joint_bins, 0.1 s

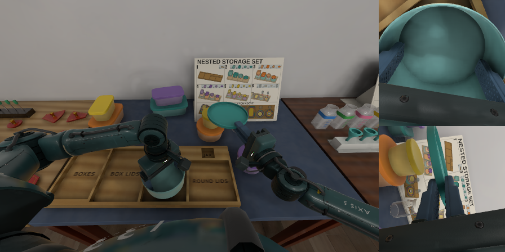R joints 46 46 -78 119 -42 -36 7, 502 -40 176, 82 57 1, 0 -1 100, 10. L joints 51 47 -66 128 65 -99 -48, 334 165 62, 0 -1 -100, -86 51 0, 100. Torso joints 348. Base. Head 15 43. Camera 109 21 521, 71 19 -68, 25 -97 0

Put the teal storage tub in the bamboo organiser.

128 128 128 128 128 128 128 1 126 128 126 126 124 131 126 254 128 128 128 128 128 128
